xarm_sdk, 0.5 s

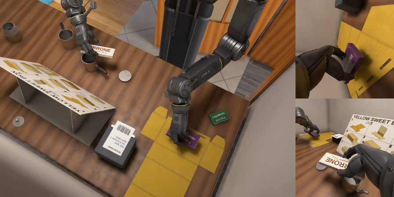R 288 -292 909, 2 57 -82, 98 17 14, 37, tips 12 16 104, 19 65 105, 6 65 105, -8 36 47, -18 35 42. L 494 151 837, 11 56 -82, -98 19 -1, 53, tips 13 -7 104, 20 -72 105, 6 -72 105, -8 -35 48, -18 -34 43. Base. Camera 801 88 1758, -40 -12 -91, -33 94 3
right.set_servo_cartesian([287.9, -291.8, 908.6, 170.5, -33.6, 105.0])
right.set_gripper_position(387)
right.move_thumb(12.2, 15.7, 104.4)
right.move_index(19.1, 65.0, 105.4)
right.move_middle(5.8, 65.1, 104.7)
right.move_ring(-8.1, 35.7, 47.2)
right.move_little(-18.4, 35.0, 42.4)
left.set_servo_cartesian([494.4, 150.6, 837.0, -179.4, 34.9, -100.5])
left.set_gripper_position(556)
left.move_thumb(13.4, -6.9, 104.4)
left.move_index(19.8, -72.1, 105.1)
left.move_middle(5.7, -72.3, 105.1)
left.move_ring(-8.1, -34.7, 47.5)
left.move_little(-18.3, -34.4, 43.1)
base.move(0.0, 0.0, 0.0)

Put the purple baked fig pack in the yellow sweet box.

right.set_servo_cartesian([287.6, -292.0, 908.9, 170.5, -33.5, 105.0])
right.set_gripper_position(229)
right.move_thumb(13.6, 36.6, 99.5)
right.move_index(18.3, 52.9, 103.4)
right.move_middle(5.1, 56.5, 102.2)
right.move_ring(-8.2, 35.1, 46.9)
right.move_little(-17.9, 34.2, 43.2)
left.set_servo_cartesian([495.0, 152.7, 826.6, -179.6, 35.0, -99.6])
left.set_gripper_position(399)
left.move_thumb(15.2, -28.9, 101.4)
left.move_index(19.1, -60.9, 104.2)
left.move_middle(5.2, -61.6, 103.2)
left.move_ring(-8.2, -35.4, 46.8)
left.move_little(-18.2, -35.1, 42.4)
base.move(0.1, -0.1, 0.0)
